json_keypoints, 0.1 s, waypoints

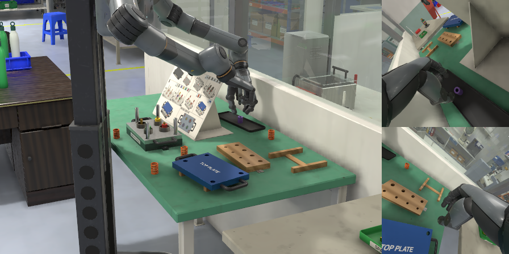R 463 -221 252, 0 0 -100, 92 40 1, 24, tips 17 26 124, 25 67 124, 6 67 124, -13 40 66. L 474 379 112, -1 -1 -100, -26 96 0, 44, tips 17 -17 124, 26 -77 125, 6 -77 125, -13 -40 66. Base. Camera 419 -2049 828, -6 94 -33, 100 7 -1
{"right": {"points": [462.2, -220.9, 372.1, 442.2, -229.3, 251.9, 483.1, -211.7, 252.2], "thumb": [17.1, 26.1, 123.6], "index": [25.4, 67.5, 124.5], "middle": [5.6, 66.7, 124.1], "ring": [-13.1, 40.4, 66.4]}, "left": {"points": [475.8, 379.8, 232.3, 465.9, 409.7, 112.2, 482.6, 348.3, 112.4], "thumb": [17.1, -16.9, 123.9], "index": [26.3, -77.2, 124.7], "middle": [5.6, -77.0, 124.6], "ring": [-13.1, -40.5, 66.3]}, "base": [0.0, 0.0, 0.000]}

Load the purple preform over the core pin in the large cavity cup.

{"right": {"points": [461.6, -221.7, 372.1, 441.6, -229.9, 251.9, 483.0, -211.7, 252.3], "thumb": [17.2, 25.9, 123.5], "index": [25.8, 67.5, 124.5], "middle": [5.6, 66.6, 123.8], "ring": [-13.3, 40.4, 66.5]}, "left": {"points": [474.2, 379.6, 191.0, 465.4, 409.8, 70.8, 482.2, 348.1, 71.1], "thumb": [17.1, -16.7, 123.9], "index": [25.9, -76.7, 124.7], "middle": [5.6, -76.8, 124.6], "ring": [-13.3, -40.3, 65.8]}}
